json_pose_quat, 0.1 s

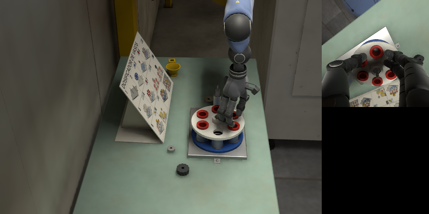R 562 -101 957, 1 2 -100, 51 86 2, 46, tips 0 -35 176, 15 34 178, -15 34 178. Base. Camera 567 1258 2009, 15 -79 -60, -99 -17 -3
{"arm": {"position": [0.562, -0.101, 0.957], "rotation": [0.002, 0.265, 0.964, 0.011], "gripper": 0.046, "thumb": [0.000, -0.035, 0.176], "index": [0.015, 0.034, 0.178], "middle": [-0.015, 0.034, 0.178]}, "base": [0.000, 0.000, 0.000]}

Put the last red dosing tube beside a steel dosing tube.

{"arm": {"position": [0.581, -0.124, 0.986], "rotation": [0.004, 0.202, 0.979, 0.009], "gripper": 0.049, "thumb": [0.000, -0.036, 0.176], "index": [0.015, 0.035, 0.178]}}
